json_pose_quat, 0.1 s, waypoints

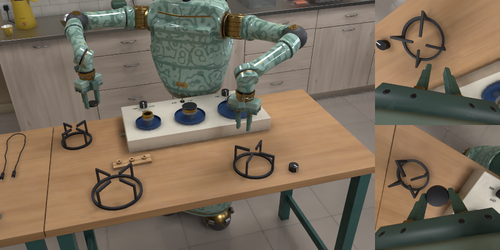R 522 -250 154, 0 -1 -100, -97 24 0, 48. L 472 395 146, 0 -1 -100, -10 -100 1, 29. Base. Camera 1698 717 947, -77 -35 -53, -39 92 -4
{"right": {"position": [0.522, -0.250, 0.154], "rotation": [0.003, 0.616, -0.788, 0.001], "gripper": 0.048}, "left": {"position": [0.472, 0.395, 0.146], "rotation": [0.004, 0.999, -0.049, 0.000], "gripper": 0.029}, "base": [0.000, 0.000, 0.000]}

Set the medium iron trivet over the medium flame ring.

{"right": {"position": [0.504, -0.197, 0.154], "rotation": [-0.001, 0.613, -0.790, -0.003], "gripper": 0.038}, "left": {"position": [0.481, 0.442, 0.128], "rotation": [0.002, 0.999, -0.051, -0.001], "gripper": 0.022}, "base": [0.000, 0.000, -0.001]}
